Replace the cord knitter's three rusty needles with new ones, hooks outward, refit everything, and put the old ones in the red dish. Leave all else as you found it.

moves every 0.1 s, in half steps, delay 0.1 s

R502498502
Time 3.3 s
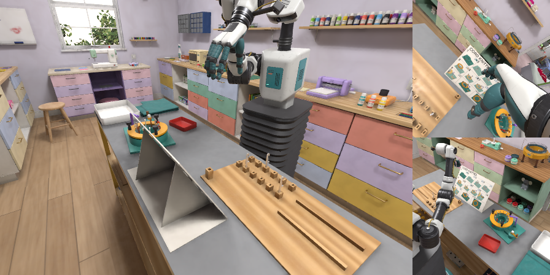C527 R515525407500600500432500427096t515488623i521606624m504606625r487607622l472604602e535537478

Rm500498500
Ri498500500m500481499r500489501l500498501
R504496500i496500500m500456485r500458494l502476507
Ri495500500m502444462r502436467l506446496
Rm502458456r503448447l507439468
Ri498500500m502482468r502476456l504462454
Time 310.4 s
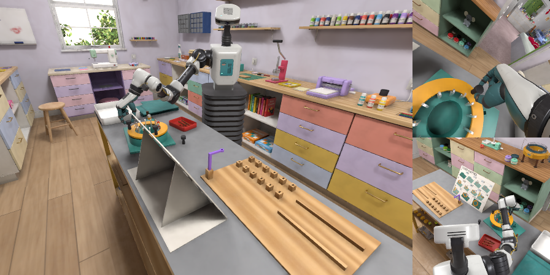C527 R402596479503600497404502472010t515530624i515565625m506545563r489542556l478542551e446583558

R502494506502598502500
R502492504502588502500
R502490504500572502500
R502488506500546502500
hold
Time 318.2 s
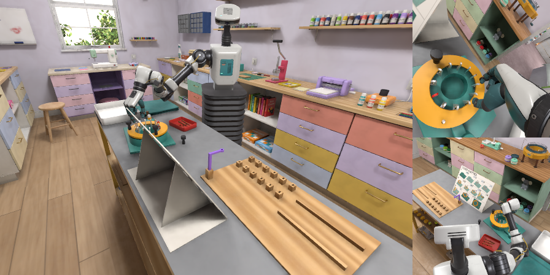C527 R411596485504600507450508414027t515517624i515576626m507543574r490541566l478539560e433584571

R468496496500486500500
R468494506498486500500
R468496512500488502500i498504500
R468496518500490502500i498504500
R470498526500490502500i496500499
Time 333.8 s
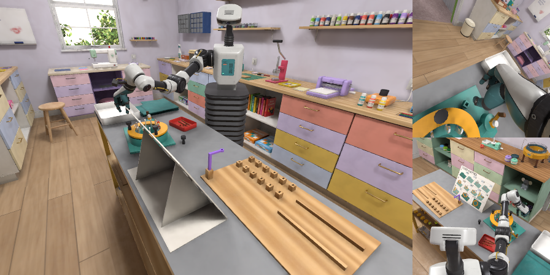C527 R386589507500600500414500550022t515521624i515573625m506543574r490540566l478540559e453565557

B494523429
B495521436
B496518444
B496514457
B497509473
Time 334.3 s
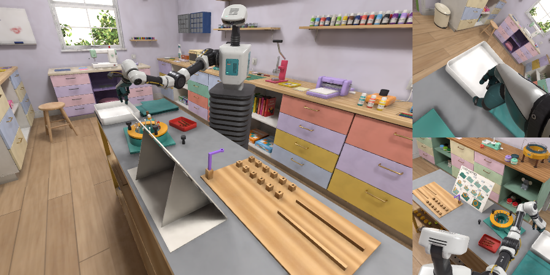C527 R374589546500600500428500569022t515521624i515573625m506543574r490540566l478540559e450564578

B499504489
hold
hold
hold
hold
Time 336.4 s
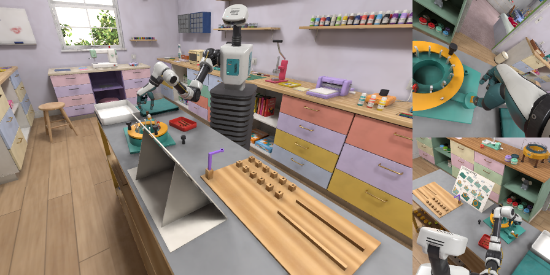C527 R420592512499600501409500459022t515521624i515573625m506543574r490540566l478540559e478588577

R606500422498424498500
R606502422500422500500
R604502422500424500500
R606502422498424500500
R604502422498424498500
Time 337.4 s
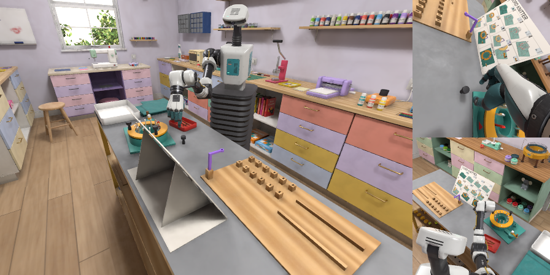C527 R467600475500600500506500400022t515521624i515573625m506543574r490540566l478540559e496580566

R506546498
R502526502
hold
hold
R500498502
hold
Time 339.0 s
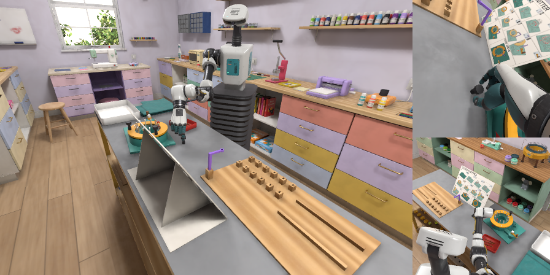C527 R469614475500600500507500400022t515521624i515573625m506543574r490540566l478540559e497585568

Rt501502500i500498500
Rt501508499i501493499m500500499r500500499l501500499
Rt500505500i500495500m500501500r500501500l501499500
hold
Rt499499500i499501500m500500501
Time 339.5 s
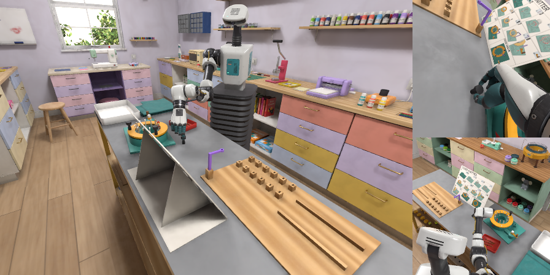C527 R469614475500600500507500400012t515528625i515566626m506544574r490541566l479539559e497585568

Rt500505498i500495498m500500499r500500499
Rt501512496i502488496m500500497r500500497l500500498
Rt501516495i502485495
Rm500500497r500500497l501500497
Rt501514496i502485496m500500497r500500497
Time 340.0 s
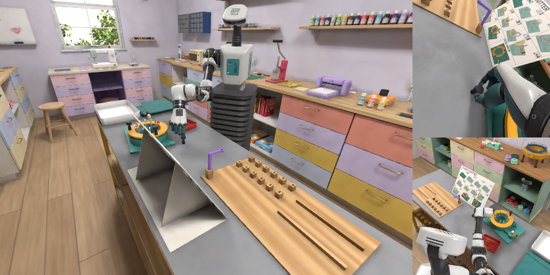C527 R469614475500600500507500400010t515530623i515565624m507544571r490540563l479539557e497585568

Rm500500497l501501497
Rm500500497r500500497
R502492500m500500497r500500497l500500498
R502478500m500500497l500500498
R504462502m500500497r500501497l500500498
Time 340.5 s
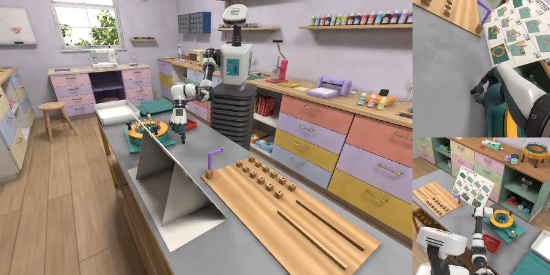C527 R469613475500600500507500400010t515529624i516565625m507544566r490540559l479539553e497584568

R504454502
R502460502t502515496m500501498l500501499
R502474500
R502488502500498500500r499501499
hold
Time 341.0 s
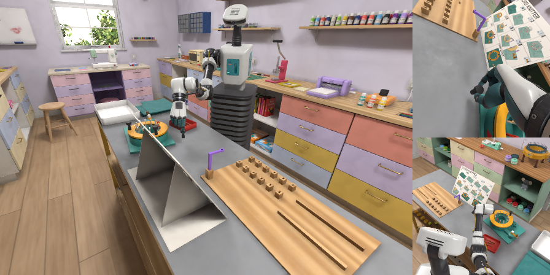C527 R469605475500600500508500400010t515530624i516565625m507545563r490542557l479540552e497582566

Rl500501499
R502494500
R502474500
R500450504
R488432512500492500500
R470428526500482500500
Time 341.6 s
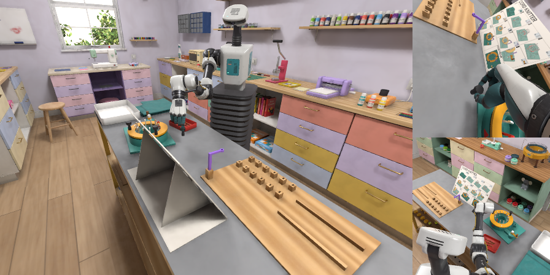C527 R469599475500600500508500400010t515530624i516565625m507545563r490542556l478541551e495579565

R440448546500466500500
R414476562500454500500
R398492572500446498500
R400494574500444498500
R402494574500446498500
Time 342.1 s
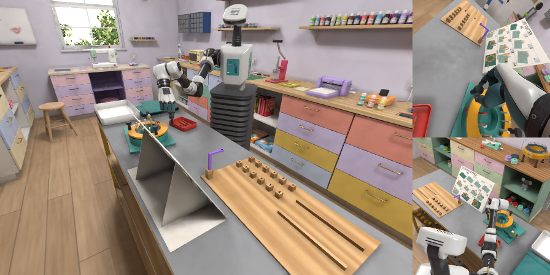C527 R449591489500600500544500410010t515530624i516565625m507545563r490542556l478541551e471575571

R410496568500450498500
R434500550500462498500
R460504532500476498500
R484502516500488500500
hold
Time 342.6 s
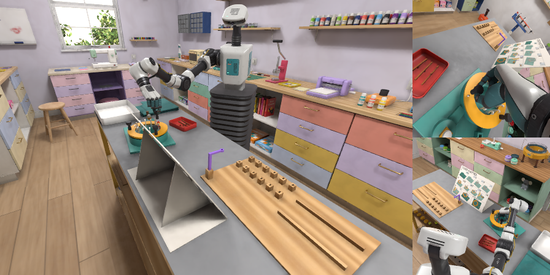C527 R430591502502600500572499430010t515530624i516565625m507545563r490542556l478541551e458567575

hold
hold
hold
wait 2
R502498502500492500500
R502498504502484500500
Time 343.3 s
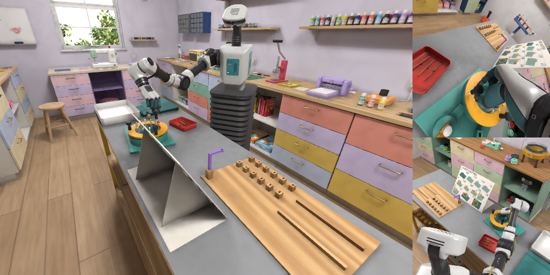C527 R430592503502600500575499434010t515530624i516565625m507545563r490542556l478541551e458566574

R504498504502482500500
R504500504500486500500
R504506504500492500500
R502514504t503514496r500501499
R504516502
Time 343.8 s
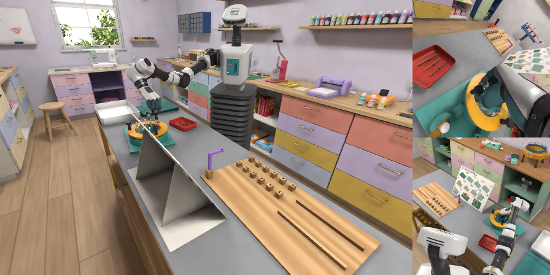C527 R430594503502600501580499441010t515530624i516565625m507545563r490542556l478541551e458562573

R504514502
hold
hold
hold
R502500502500526502500
R502500502500556502500
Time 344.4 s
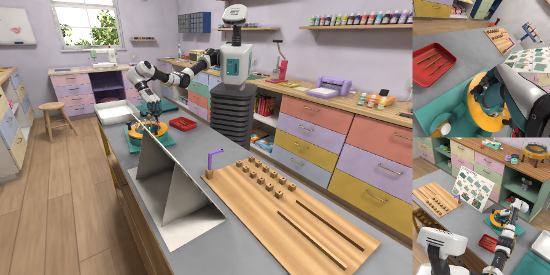C527 R430596503501600501576500435010t517530624i516565625m507545563r490543556l478541551e458566574

R502500504500578500500
R502500504500592498500
R502500502500600500500
R502500502500606500500
R502500502500610500500
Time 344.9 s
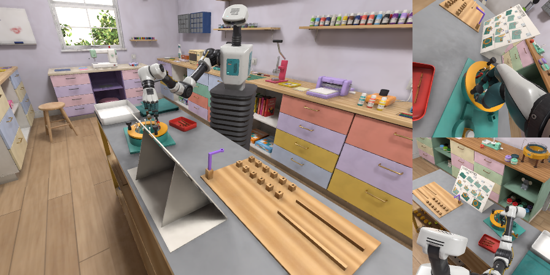C527 R430596503502600500504500400010t516530624i516565625m507545563r490543556l478541551e465587584

R502500502500612500500
R502500502500614502500
R502500502500614502500
R504500502500614502500t500515496
R504500502502612502500
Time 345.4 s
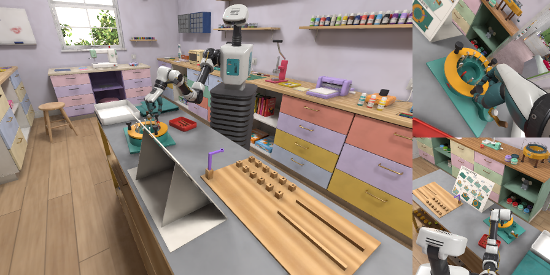C527 R430596504501600498417500444010t516529624i516564625m507545563r490543556l478541551e485590576

R502498502502612502500
R502498502502612502500
R502496502502600502500
R502492502500582502500
R502492504500552502500
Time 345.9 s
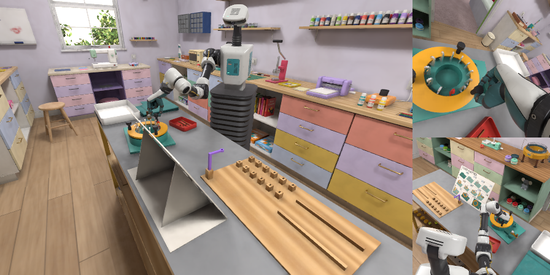C527 R430596503499600498405500532011t514529624i516564625m507545563r490543556l478541551e489575564

R502492504500522500500
hold
hold
R502492502500500502500t502511497i501492497
Rt500503499i500498499
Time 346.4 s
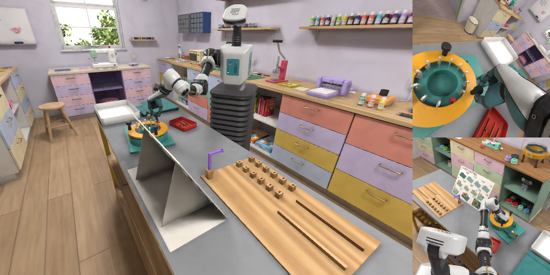C527 R430596504499600499409500541011t515528624i516564625m507545563r490543556l478541551e488572563

Rt500498500i500502500
Rt500496500i500503500
Rt500495500i500505500m500500501r500500501l500500501
Rt500495500i499505500m500499505r500499504l500499503
Rt500497500m500498507r500497505l501497504
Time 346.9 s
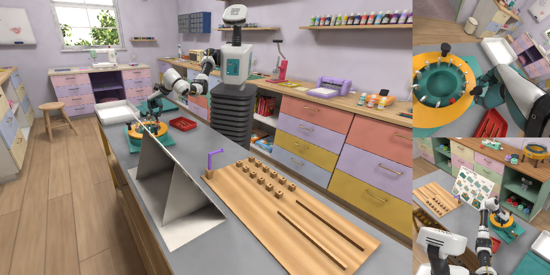C527 R430595504498600498409499541019t515523624i516569625m507545565r490542557l478541552e488572563

Ri499502500m500499508r500498506l501498505
R504498494500500496500t501496500i500506500m500500506r500500504l500499503
R508498472498500488500m500500502r500500504l500500502
R512498460496498482500t500496500m500500502r500500502l500500502
R522496482496492488500r500500502
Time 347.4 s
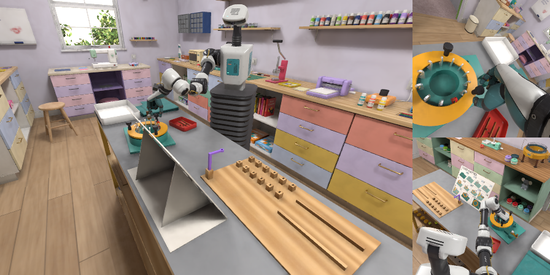C527 R431596498506600497409507541026t515518624i515576625m507543573r490540564l478539557e487565560

R528496510498486496500r500500502l501500502
R522498524500484500500
R514498528500486500500i499498500
R516498528500486500500i498494500l500500501
R522498524502484500500i498492500
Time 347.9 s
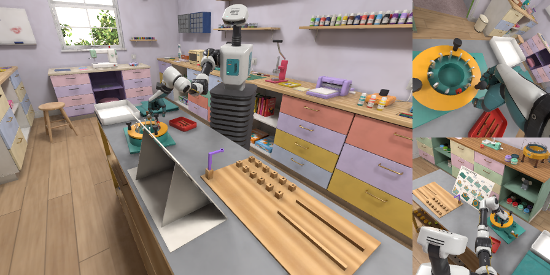C527 R435595502508600497405508530031t515517624i516583625m507543574r490540566l479539559e490575564

R528498516502484498500i499489500
R532500510502484498500i500487500
R536498508500484500500i501486500
R536498498500484500500i502487499
R524498474500484500500i502493499
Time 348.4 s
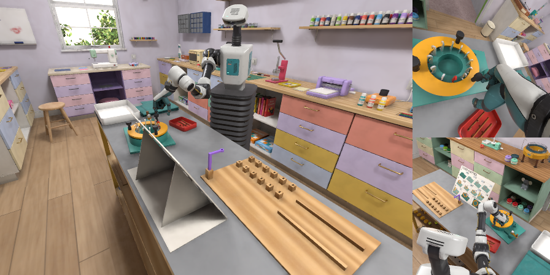C527 R442596505508600499401508514025t515517624i514571625m507543574r490540566l479539560e495581566

R506496458500484500500i501503500
R478496464500484500500i500506500
R460496486500484500500
R466496512498484500500i500503500
R480494528498484500500
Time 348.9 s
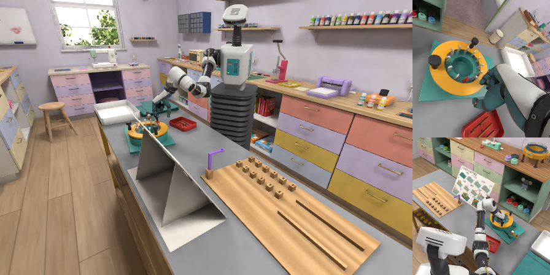C527 R438596498509600501400509501027t515517624i515575625m507543574r490540566l479539560e491578565

R490496532500486502500
R492496536502486502500i498504501
R498498538502488502500
R506498540502488500500i496499500
R520500530502486498500i497493499
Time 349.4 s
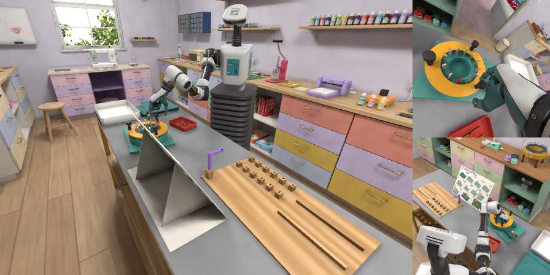C527 R435595505508600500401508487032t515517624i517585626m507543574r490540566l479539560e490585570

R528500520502486498500i497490499
R532498516502486500500i499490499
R532498510500484500500i500492499
R532498486500484500500i500494499
R524498464500484500500i501500500
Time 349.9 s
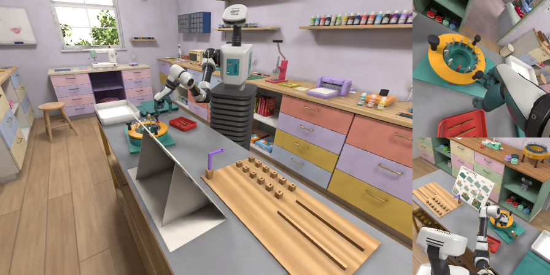C527 R441596509508600502404508473027t515517624i514574625m507543574r490540566l479539560e495589572

R496496458500484500500i501502501
R472498470500486500500i501503501
R464496496500486500500
R472496516500484500500
R478494526498484502500
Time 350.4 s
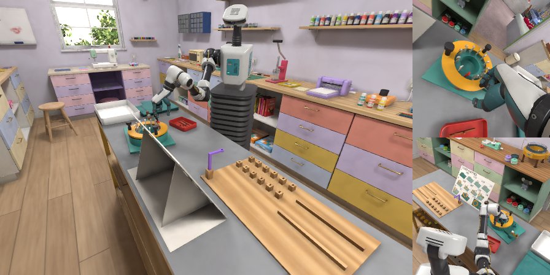C527 R438596502508600504410509458026t515517624i517574625m507543574r490540566l479539560e490586571

R482494530500486502500i498504500
R486496534502488502500i496502499
R496498536502488500500i496496499
R508498532500486500500i497491499
R518498528500486500500i499489500
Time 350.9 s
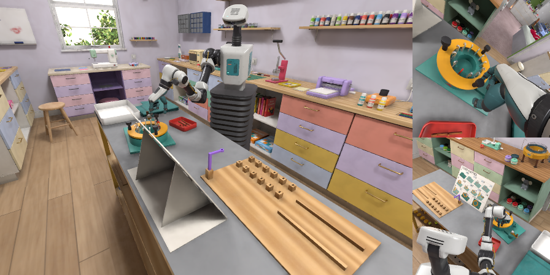C527 R434596509507600504416508446032t515517624i513584625m507543574r490540566l479539560e486591576

R520498530502486500500i501488500
R526498522502484500500i501490500
R536498498500484500500i501495500
R536498474500484498500i501502500
R514496458500484498500i501504500
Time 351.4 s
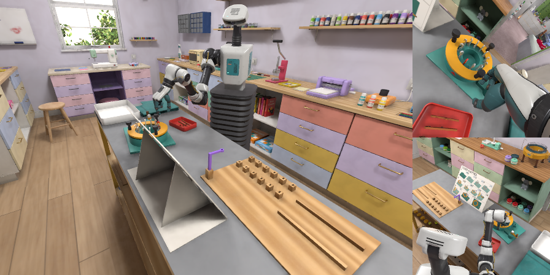C527 R441596511506600506425509434026t515517624i515572625m507543574r490540566l479539560e490594577

R486496462500484500500
R470496482500484500500
R468496502500486500500
R472494514498486502500
R472494520498486502500i497504500
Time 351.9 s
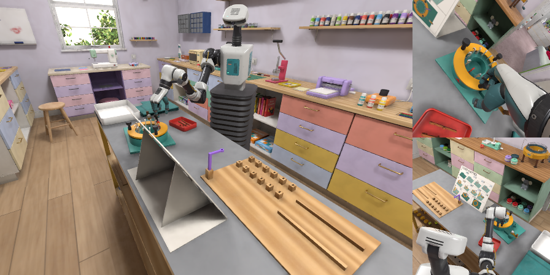C527 R437596505506600507436509424026t515517624i518573625m507543574r490540566l479539560e483590577

R472494526500486502500i497505500
R478498532502488502500i496500500
R492498534500488500500i497492500
R504498534500486500500i498489500
R510496534500484500500i500489500
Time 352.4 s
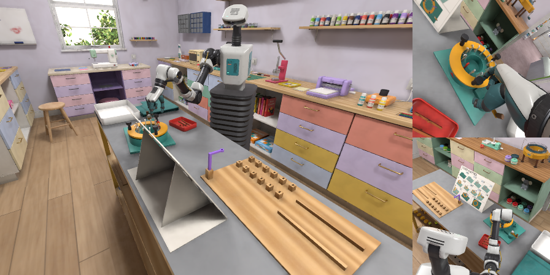C527 R431596511505600507445508417031t515517624i513582625m507543574r490540566l479539560e476593583

R516496528502484500500i501493500
R534496510500484500500i501497500
R544498488500484500500i501501500
R530498466500486500500i501502500
R504496458500486500500
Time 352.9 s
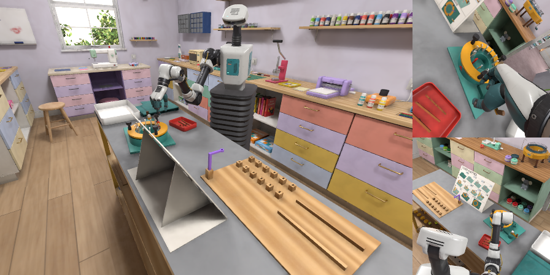C527 R438596513504600508458509410027t515517624i515574626m507543574r490540566l479539560e479595583

R480496470500484500500i500501500
R468496490500484500500i500501500
R468496502500486502500
R468496508500486502500i498504500
R468496516500488502500
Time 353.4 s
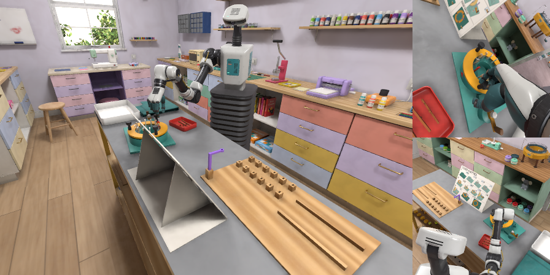C527 R434596507503600509473509404028t515517624i518577626m507543574r490540566l479539560e472590581

R472498522500488502500
R482498528500486502500i497491499
R492498532500486500500i498488499
R496496536500486500500i500486499
R504496534500484500500i502487499
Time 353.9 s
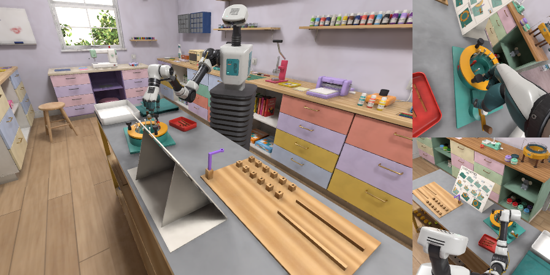C527 R428596514501600508486508401028t515517624i513577625m507543574r490540566l479539560e465591588

R528496524502484500500i501493500
R544498512502486500500i501502501
R534498504500492500500i500504501
Ri500504500
Ri500502500
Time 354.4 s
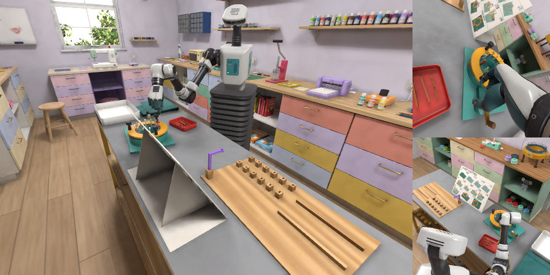C527 R434596517500600509496509400027t515517624i515575625m507543574r490540566l479539560e466593590

hold
R504496494500498500500
R512496474500492500500
R512496460500486500500
R496496466500484500500
